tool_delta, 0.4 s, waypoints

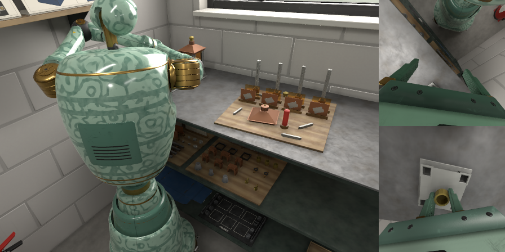R -200 587 1375, 0 100 -1, 97 0 -23, 31. L -202 508 1131, 1 100 0, -100 1 1, 110. Base. Camera 1497, -3 54 84, 100 6 0

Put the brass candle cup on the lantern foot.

R501501500501500601469 L500500500 B500500500
